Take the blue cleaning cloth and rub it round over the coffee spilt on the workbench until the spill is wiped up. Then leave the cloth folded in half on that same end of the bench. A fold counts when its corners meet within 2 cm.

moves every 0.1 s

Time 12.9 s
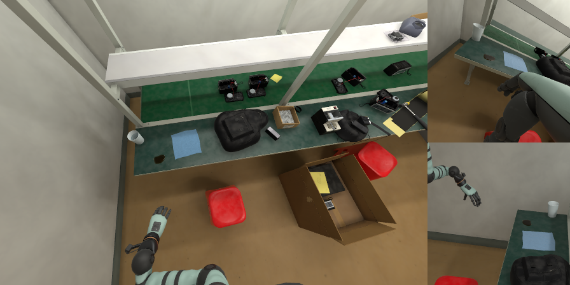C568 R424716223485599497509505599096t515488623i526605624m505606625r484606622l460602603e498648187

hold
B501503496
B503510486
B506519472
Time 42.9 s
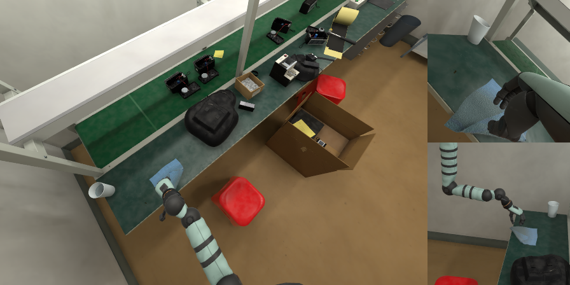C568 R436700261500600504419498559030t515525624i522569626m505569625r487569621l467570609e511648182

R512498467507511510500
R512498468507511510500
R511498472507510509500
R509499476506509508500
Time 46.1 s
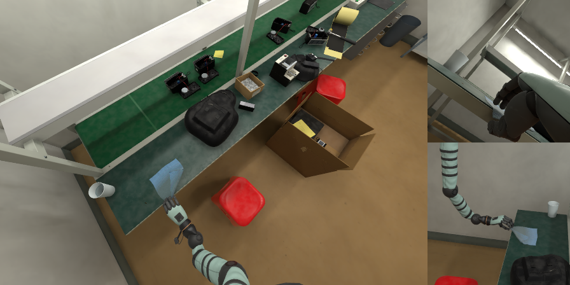C568 R435717244448562559459421546027t515526624i522567626m505568625r487569621l467569609e515648189

Rt500505500i499494500m500495500r500495500l501495500
Rt500504500i499494500m500495500r500495500l501495500
Rt500504500i499494500m500495500r500495500l501495500
Rt500504500i499493500m500495500r500495500l501495500
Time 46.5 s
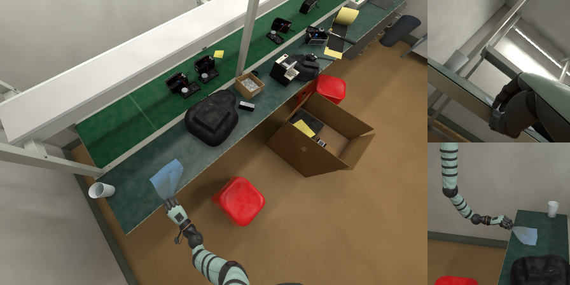C568 R435717244448562559459421546015t515531624i522560626m505562625r488563621l469563609e515648189

Rt500504500i499493500m500495500r500495500l501495500
Rt500504500i499493499m500495500r500495500l501495500
Rt500505500i499492499m500495500r500495500l501495500
Rt500505500i499492499m500495500r500495500l501495500
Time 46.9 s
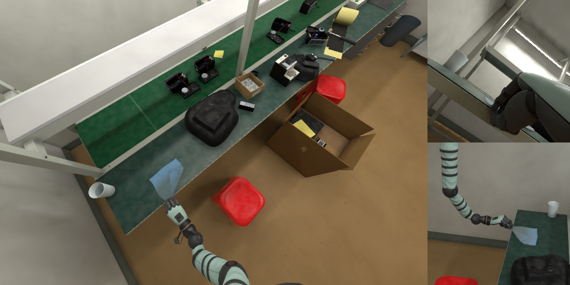C568 R435717244448561559459421546004t515536624i521555627m505556625r488557622l470557609e515648189

Rt500505500i499492498m500495500r500495500l501495500
Rt500505500i499492498m500495500r500495500l501495500
Rt500505500m500495500r500495500l501494500
Rt500507500m500494500r500495500
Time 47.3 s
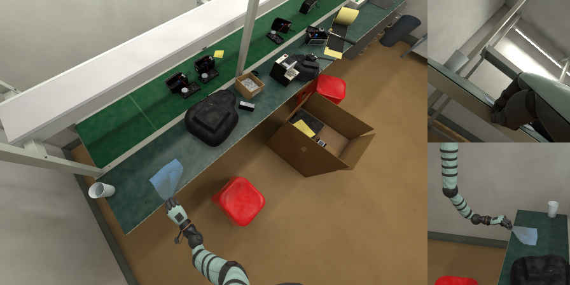C568 R435717244448562559459421546000t514538626i521551626m505551626r489551622l471550610e515648189

Rt501508499r500495500
Rt501509497i500495498m500497498
Rt502515495i499491497m500494497
Rt503520492i499488495m500493496
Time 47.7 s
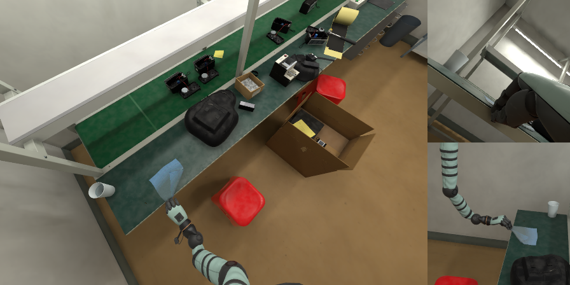C568 R435717244448562559459421546000t514540626i521550626m505550626r489547622l472548609e515648189

Rt503520493
hold
Ri499489496
hold
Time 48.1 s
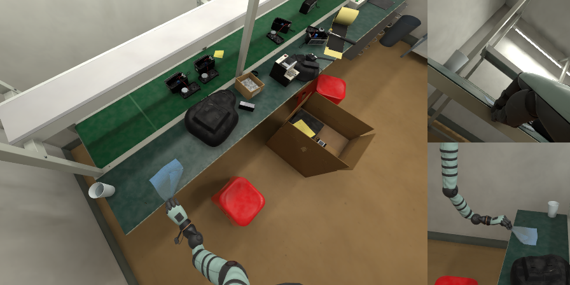C568 R435717244448562559459421546000t514541625i521550626m505550626r489547622l472548609e515648189

hold
R499499502497501497500
R498495502494500494500
R498491501492499494500
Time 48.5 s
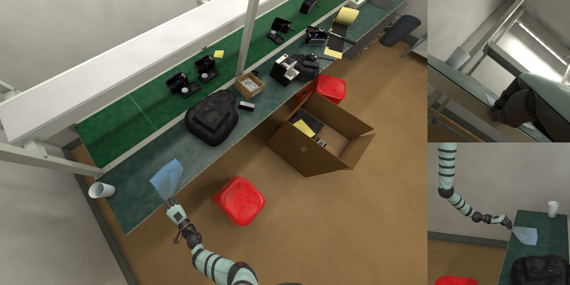C568 R435716244452568555455427551000t514541625i521550625m505549626r489547622l472548609e522647189

R495489501491499493500
R493487502489499491500
R492484504488498489500
R489481506488498489500
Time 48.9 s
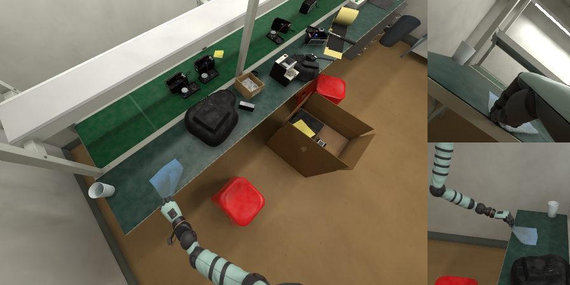C568 R432711245462583542444444561000t514541625i521550625m505549626r489547622l472548609e532644182

R484478509487498489500
R480477514487498488500
R477478519487497488500
R474480523487497488500
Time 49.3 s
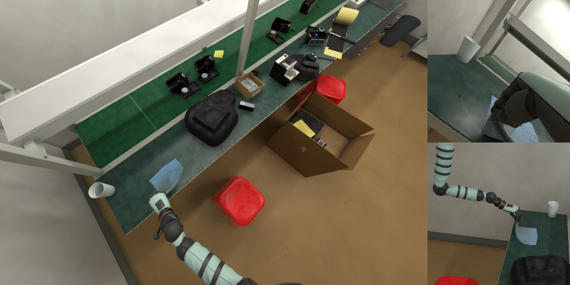C568 R423702251477594523434467568000t514541625i521550625m505549626r489547622l472548609e525646179

R473485526487498488500
R473493527487498488500
R475500528487498487500
R477505528487498487500
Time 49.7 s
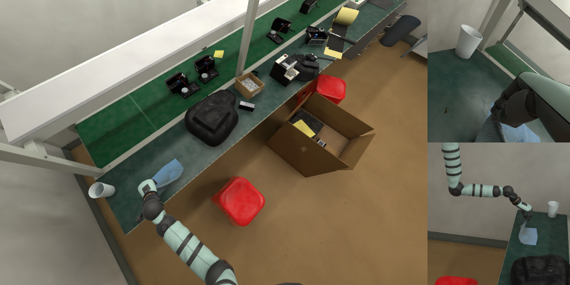C568 R413700262495600504428494569000t514541625i521550625m505550626r489547622l472548609e504648190

R478510527488498487500
R482515524488498487500
R487517520488498488500
R492516515490498489500
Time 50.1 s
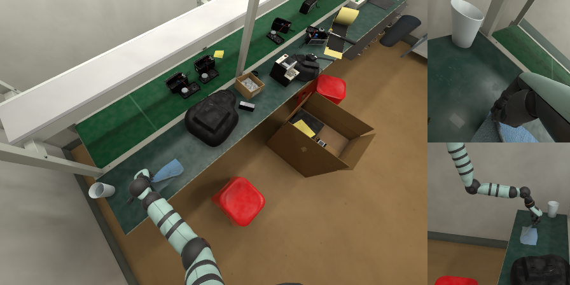C568 R406707272514598487427520566000t514541625i521550625m505550626r489547622l472548609e485643207

R495516511492498491500
R496516508493498492500
R499513507494499493500
hold
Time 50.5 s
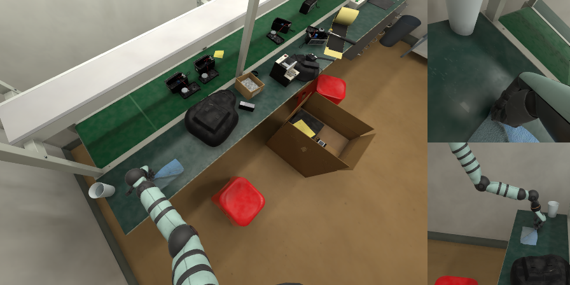C568 R405712275526594478429534561000t514541625i521550625m505550626r489547622l472548609e475637218

hold
hold
R499500500
Rt503517494i499490496m500494497r500501500l500501500
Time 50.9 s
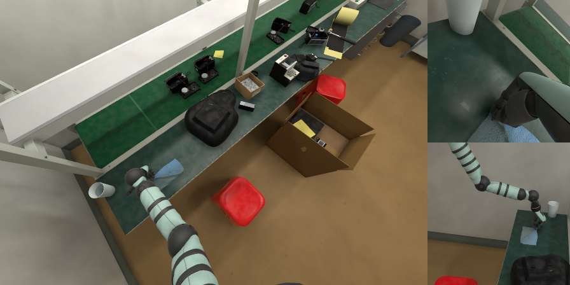C568 R405713274526594478429534561000t514541625i521550625m505550626r489547622l472548609e474637218

Rt502508497i500499499m500501498r499507500l499507501
Rt501495499i501509500m500509499r499511501l497513500
Rt501488500i501512501m500511500r499513500l497514500
Rt501486500i501515501m500512500r499508500l498508499
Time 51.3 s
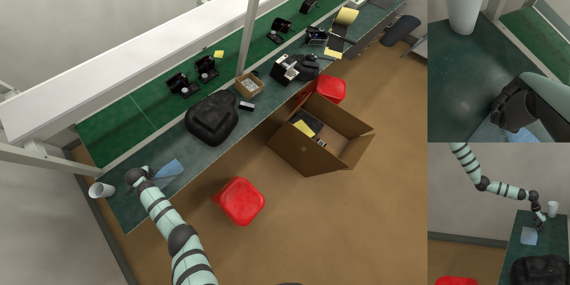C568 R405713274526594478429534561010t515535625i522560626m505559626r488559622l469562610e474637218

Rt500491500i501508500r499508500l499506500
Rt500497500i500502499
Rm500501500r500503500
hold
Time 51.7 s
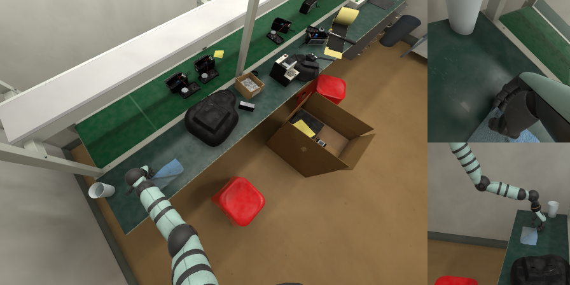C568 R405713274526594478429534561020t515529625i522564625m505564625r488564622l468565610e474637218

hold
R494498505t500498500i500502500m500502500r500502500l500502500
R488494510t500495500i501506500m500505500r499506500l499505500
R488484511t500492500i501509500m500508500r499509500l498508500
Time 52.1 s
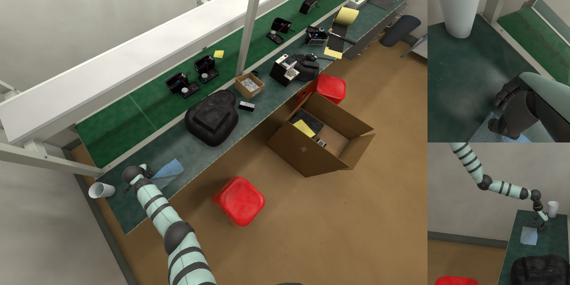C568 R402710277526594478429534561027t515526625i522568625m505568625r487568622l467569610e472635220

R496477508t500490500i501510500m500510500r499510500l498510500
R512479509501502498500t500492500i501508500m500508500r499508500
R525484513503505497500
R536491515505507496500
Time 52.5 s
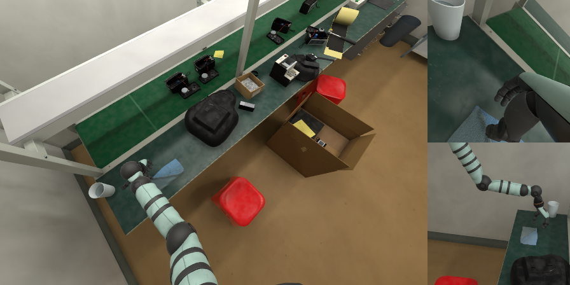C568 R409702282527594479433534566045t515517625i523577625m505577625r487577622l466577610e473636220

R543496518505508495500
R545498520505508494500
R546498521506508494500
R546498520506508494500
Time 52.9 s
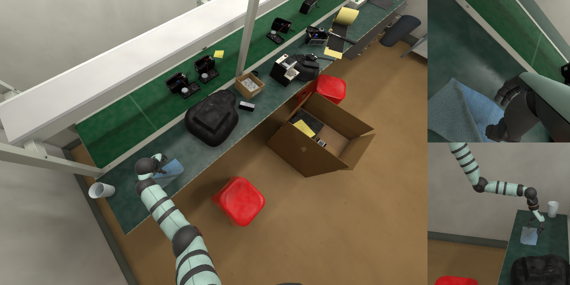C568 R428701291531594483444532576045t515517625i523577625m505577625r486578622l466577610e477639217

R545498519506508494500
R539498518505507495500
R532500514504505495500
R518500508
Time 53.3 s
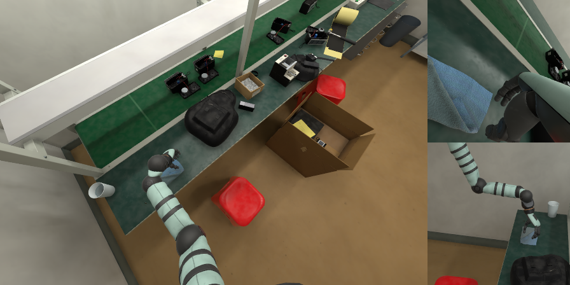C568 R444700298536592486453530583045t515517625i523577625m505577625r486578622l466577610e480639218

R505500503501501499500
R500500501
hold
R499501498
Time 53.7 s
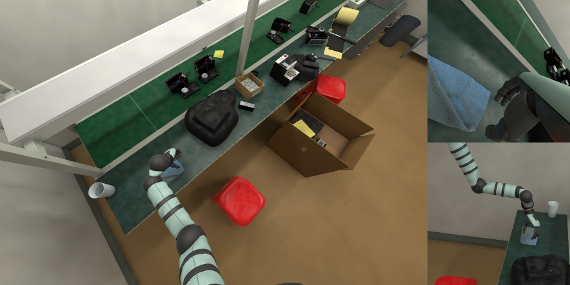C568 R445700298536592487454530584045t515517625i523577625m505577625r486578622l466577610e480639218

R493505487
R488509474
R485513466
R485515466
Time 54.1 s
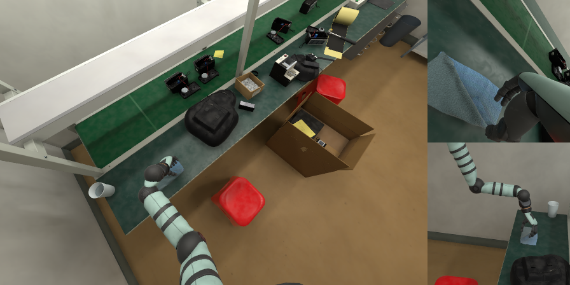C568 R439704287536592487454530584045t515517625i523577625m505577625r486578622l466577610e481641212

R489516475
R495516485
R499513494
R499510498
